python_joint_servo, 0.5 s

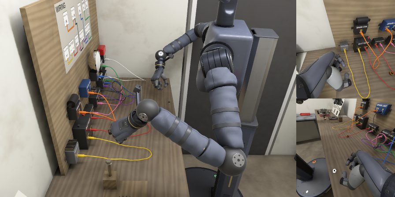R joints 44 75 -76 108 119 -51 -41, 326 -250 75, -47 22 -85, 50 86 -6, 11, tips 17 29 107, 17 65 108, 6 43 74, -10 40 66, -22 39 60. L joints -22 42 35 130 64 -81 41, 382 359 191, 4 -53 -84, -92 -34 17, 10, tips 18 -29 107, 17 -65 108, 7 -43 74, -10 -40 66, -21 -39 59. Torso joints 753. Base. Camera 133 1054 781, 19 -84 -51, -97 -22 1
right.servo_j([0.761, 1.312, -1.334, 1.887, 2.070, -0.890, -0.707])
right.gripper.move(0.011)
right.move_thumb(0.017, 0.029, 0.107)
right.move_index(0.017, 0.065, 0.108)
right.move_middle(0.006, 0.043, 0.074)
right.move_ring(-0.010, 0.040, 0.066)
right.move_little(-0.022, 0.039, 0.060)
left.servo_j([-0.387, 0.728, 0.617, 2.270, 1.124, -1.413, 0.719])
left.gripper.move(0.010)
left.move_thumb(0.018, -0.029, 0.107)
left.move_index(0.017, -0.065, 0.108)
left.move_middle(0.007, -0.043, 0.074)
left.move_ring(-0.010, -0.040, 0.066)
left.move_little(-0.021, -0.039, 0.059)
torso.move(0.753)
base.move(0.000, 0.000, 0.000)

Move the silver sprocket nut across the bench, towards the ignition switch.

right.servo_j([0.746, 1.195, -1.342, 1.811, 2.046, -1.052, -0.919])
right.move_thumb(0.017, 0.029, 0.106)
left.servo_j([-0.388, 0.727, 0.618, 2.271, 1.125, -1.413, 0.718])
left.move_thumb(0.018, -0.028, 0.106)
left.move_ring(-0.010, -0.041, 0.067)
left.move_little(-0.021, -0.039, 0.060)
